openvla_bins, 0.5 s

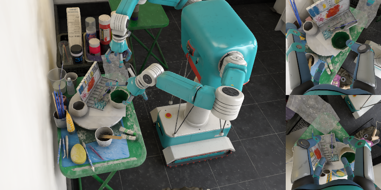R -119 -168 1394, -9 68 73, 28 72 -64, 76, tips 0 -48 124, 41 0 122, 0 41 122, -41 0 122. L -73 -11 1257, -52 31 80, 12 -90 43, 81, tips 0 49 124, 96 0 109, 0 -45 123, -96 0 109. Camera 1123, 7 -67 -74

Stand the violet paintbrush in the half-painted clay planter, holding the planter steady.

101 187 158 125 121 125 156 128 122 129 147 128 132 128 147 132 109 128 132 101 143 163 148 109 174 158 128 129 128 128 128 128 128 115 129 128 128 128
